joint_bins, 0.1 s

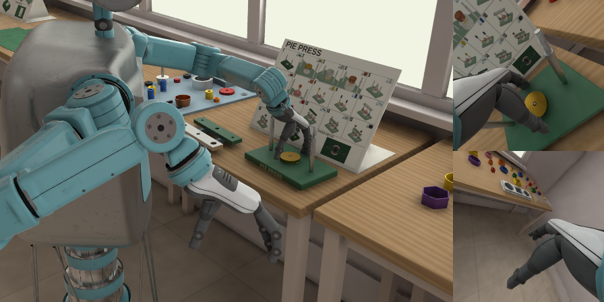R joints 114 128 -78 140 -95 81 -151, 271 -479 222, 0 0 -100, 96 -29 0, 96, tips 15 -12 123, 21 106 124, 4 106 125. L joints 76 34 -78 101 43 -93 92, 542 161 45, -11 -9 -99, -87 -47 14, 93, tips 15 7 124, 24 -101 126, 6 -101 125. Torso joints 283. Base. Camera 153 -1137 710, 14 89 -44, 99 -15 1

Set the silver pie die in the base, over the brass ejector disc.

128 128 128 128 128 128 128 255 128 128 128 128 128 128 128 128 128 128 128 128 128 128 128 128 248 128 128 128 128 128 128 128 128 128 128 128 128 128
